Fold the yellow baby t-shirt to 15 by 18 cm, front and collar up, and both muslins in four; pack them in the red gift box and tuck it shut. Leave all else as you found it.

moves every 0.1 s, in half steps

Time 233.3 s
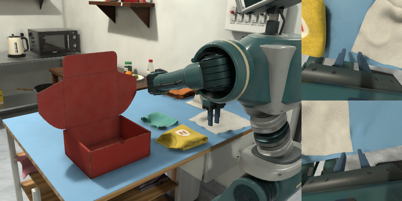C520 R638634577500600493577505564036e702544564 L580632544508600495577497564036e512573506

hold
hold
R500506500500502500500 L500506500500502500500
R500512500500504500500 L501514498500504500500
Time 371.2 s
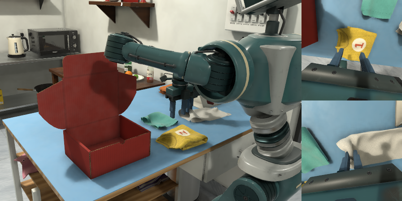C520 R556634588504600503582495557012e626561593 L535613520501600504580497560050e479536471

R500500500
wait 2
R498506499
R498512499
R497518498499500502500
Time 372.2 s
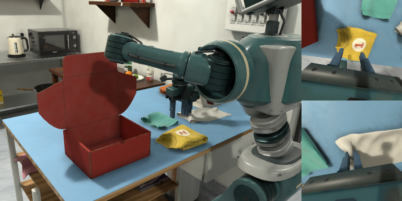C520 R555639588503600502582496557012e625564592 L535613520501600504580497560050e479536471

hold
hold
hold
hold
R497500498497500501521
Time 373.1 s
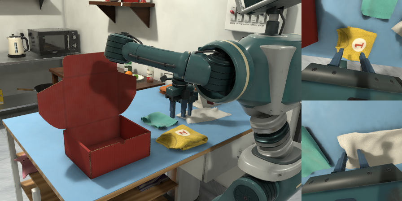C520 R553640586503600501582497557033e623565592 L535613520501600504580497560050e479536471

R498502499
hold
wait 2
R502504501503498499500
R502506501504498498500
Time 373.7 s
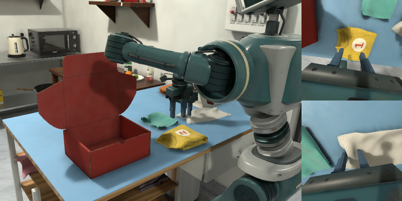C520 R553641587503600502582496557033e623565591 L535613520501600504580497560050e479536471

R503504499504500498500
hold
R500500500
hold
R500502500
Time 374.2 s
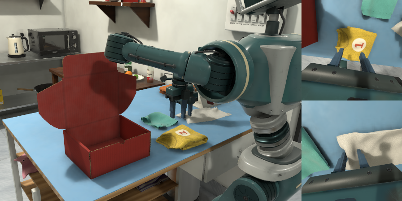C520 R554641587504600504582495557033e622565591 L535613520501600504580497560050e479536471

R500510500
R500516500
R500516500
R499514502
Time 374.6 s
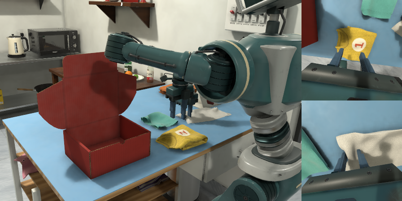C520 R554643587503600504582495557032e622566591 L535613520501600505580497560050e479536471

hold
R502512501
hold
hold
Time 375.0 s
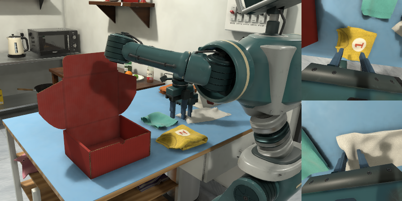C520 R554643587503600503582495557032e622566591 L535613520501600505580497560050e479536471

R500492500500500500510
R502480501
R505466503500502500500
R511458505
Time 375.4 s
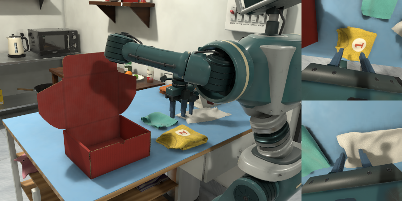C520 R554638587503600503582496557042e624564592 L535613520501600504580497560050e479536471

R524460511499500502500
R537468517
R550476526
R557480530
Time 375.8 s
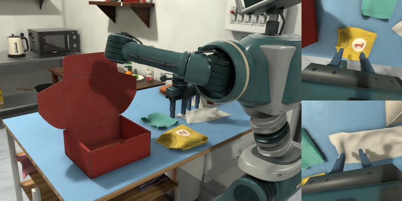C520 R562632590502600502582497557042e633560594 L535613520501600505580497560050e479536471

R556488528497500501500
R554494527
R553496525499500502500
R553498525
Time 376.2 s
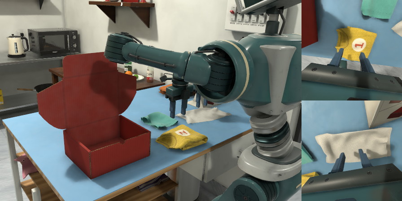C520 R575629597501600501582499557042e646558594 L535613520501600504580497560050e479536471

R553500525
R554500524499500502500
R554498524
R553498525
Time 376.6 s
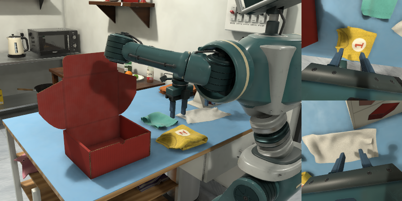C520 R587629602500600500582500557042e658556593 L535613520501600504580497560050e479536471

R553500525497500501500
R551502524
R550506526
R547508527
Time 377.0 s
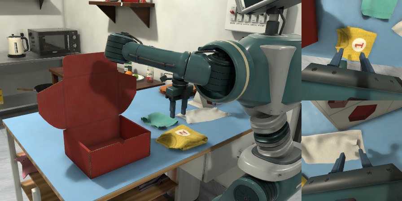C520 R599630608499600499582501557042e667555590 L535613520501600504580497560050e479536471

R539510521499500502500
R529510514
R514506507
R503502502
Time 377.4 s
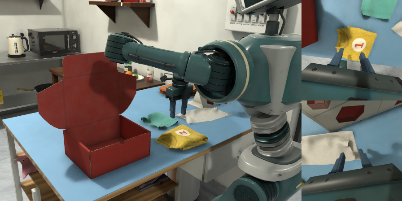C520 R604632610498600498582502557042e672555588 L535613520501600504580497560050e479536471

hold
hold
R500506500500500500497
R501512498500498500500
R499520497500496500500
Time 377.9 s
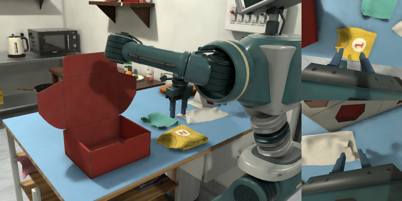C520 R604633610498600498582502558039e672556588 L535613520501600504580497560050e479536471

R499526497502494501500
R501530496502494501500
R501528496500494500500e493502503
R501524496500494500500
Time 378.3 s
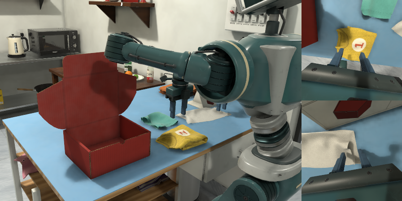C520 R604639609498600499579502561039e671557588 L535613520501600504580497560050e479536471

R499516497
R501508498
hold
hold
R500504500
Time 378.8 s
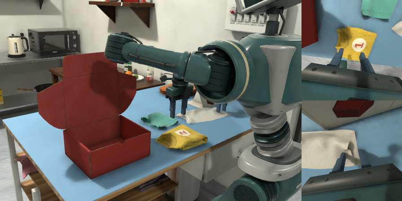C520 R604641609498600499578502562039e670558588 L535613520501600504580497560050e479536471

R500514500
R500518500
R500514500
R500514500
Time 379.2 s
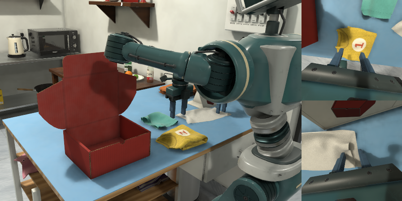C520 R604643609498600499578502562039e670558589 L535613520501600505580497560050e479536471

hold
R503512499
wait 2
R501512498500500500490
R496512495499500502490
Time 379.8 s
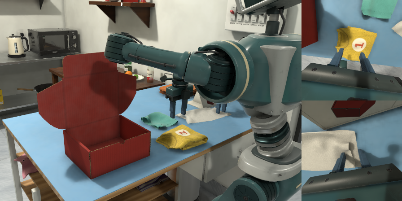C520 R604643609499600500578501562035e670558589 L535613520501600505580497560050e479536471

R493514493496498502490
R494512494496498502490
R499512494496500502490
R501510496
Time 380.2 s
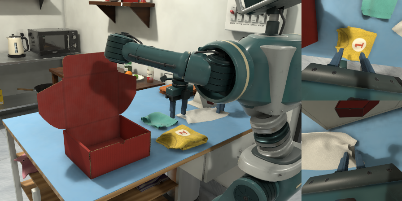C520 R603643609497600498578503563020e669559589 L535613520501600505580497560050e479536471

R502510497500500500503
hold
hold
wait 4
R501512496497500501490
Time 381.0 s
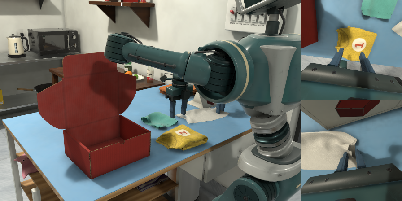C520 R602643608497600499578503563023e669559589 L535613520501600505580497560050e479536471

R496514492495500504490
R492514490495500504490
R496512492497500501493
R499510494497500501494
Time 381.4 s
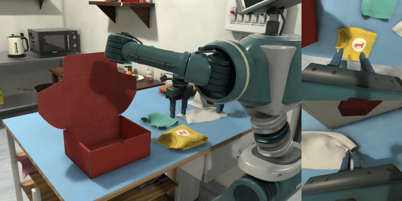C520 R601643607495600497578506562007e669559589 L535613520501600505580497560050e479536471

hold
hold
R503508499500500500500
hold
R501510498
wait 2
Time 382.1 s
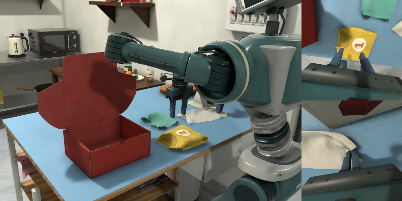C520 R601643607495600497578506562005e669559589 L535613520501600505580497560050e479536471

R500498500
R500494500
R497484501501500498495
R495474497502500497500
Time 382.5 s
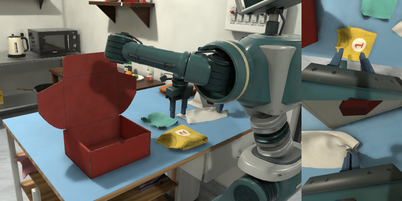C520 R601642607495600496578506562003e670558589 L535613520501600504580497560050e479536471

R495468497502500497500
R496470499
R496476499501500498500
R498484499
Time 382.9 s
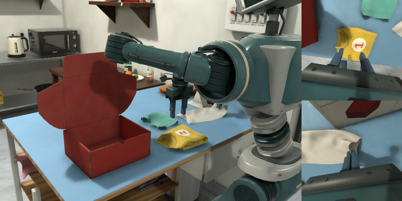C520 R600635607497600498578503562002e670556589 L535613520501600504580497560050e479536471

R498492499
hold
R500500500
hold
R500498500
R497492498501500498500
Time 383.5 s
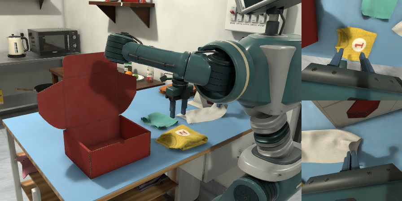C520 R600634607498600498578503562002e670556589 L535613520501600504580497560050e479536471

R492484497502500497500
R487476494502500497500
R483470489503502495500
R479470488503502495500
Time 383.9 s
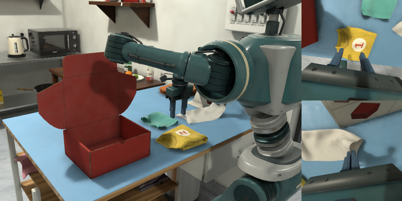C520 R598630606500600500578500562002e668555590 L535613520501600504580497560050e479536471

R479474488503502495500
R477478487503502495500
R474480488504502493500
R473482487503502495500
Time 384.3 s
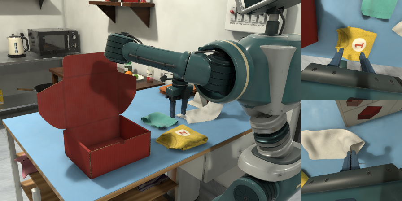C520 R592623603505600503579494561002e662554592 L535613520501600504580497560050e479536471

R471484486503502495500
R469486485503502495500
R468488483503502495500
R468490483505502496500
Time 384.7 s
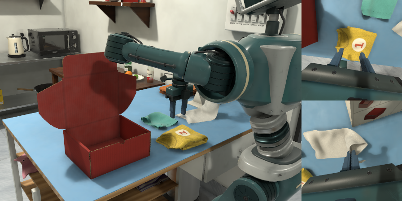C520 R586620599509599506580489559002e654553594 L535613520501600504580497560050e479536471

R468492483505502496500
R468496483502502497500
R468500483502504497500
R468504483502504497500e457498503
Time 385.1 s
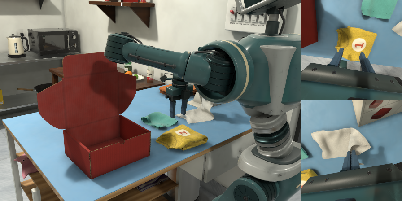C520 R579619596512599508580486558002e645554595 L535613520501600504580497560050e479536471

R469508485502502497500e456498502
R468510483504502498500
R469514485504502498500
R474512488502502497500
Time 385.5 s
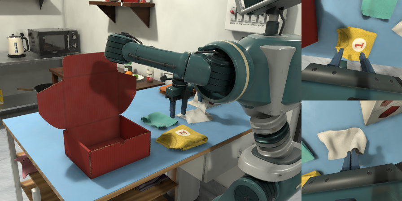C520 R571621592515598511581482555002e636554595 L535613520501600504580497560050e479536471

R482510491501502498500
hold
R498502499
hold
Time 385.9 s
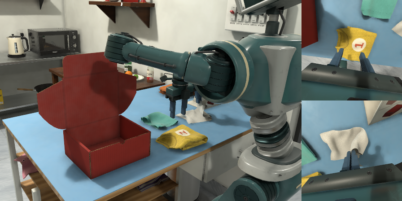C520 R569623591515598511582481554002e633555595 L535613520501600504580497560050e479536471

hold
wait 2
R494504498
R489508495501502498500
R482514491502504497500
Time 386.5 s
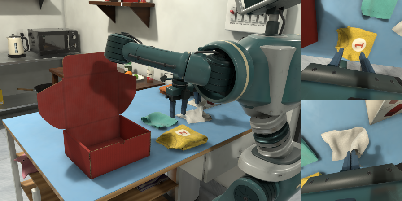C520 R568623591516598511582480554002e632555595 L535613520501600504580497560050e479536471

R478518490504504498500
R478520490504504498500
R478522490504504498500
R481522490504504498500
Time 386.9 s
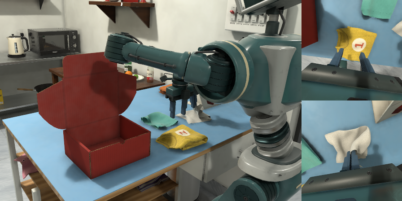C520 R562628588519597514583477550002e624558593 L535613520501600504580497560050e479536471

R481522490504504498500
R481524490505504496500
R482526491505504496500
R484526492505504496500
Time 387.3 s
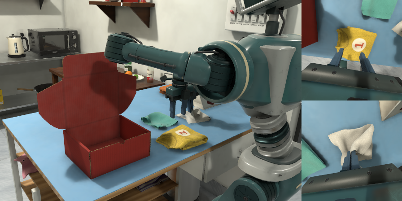C520 R558634586522596517584473547002e618561591 L535613520501600504580497560050e479536471

R487526494503504495500
R491522496502502497500
R495516497503500499500
R498510499
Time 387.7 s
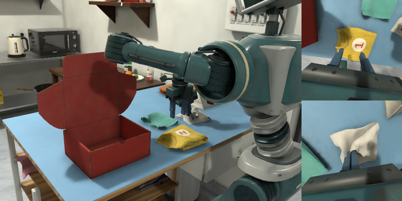C520 R557638585524595519584470545002e613564589 L535613520501600504580497560050e479536471

R500504500501500498500
R500500500
hold
R500498500500500500526
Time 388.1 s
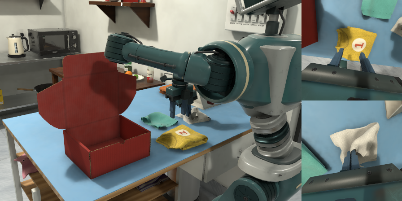C520 R557638586525595519584469545002e613564589 L535613520501600504580497560050e479536471

R498498499499500502500
R497498498496500502500
R498500499496500502500
R500500500499500502500
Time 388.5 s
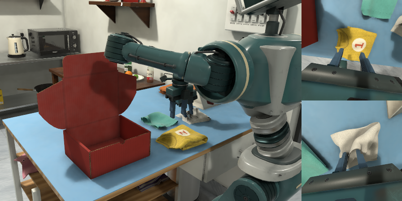C520 R556638585524596517584471546028e613564589 L535613520501600504580497560050e479536471

hold
hold
hold
R496502499496500507500
R491504496491500513500
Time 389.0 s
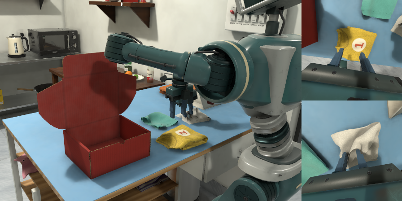C520 R556638585521596516585474546028e614564589 L535613520501600504580497560050e479536471

R482504491486500517500
R473502487484500521500
R467498485486500522500
R467498481486500522500
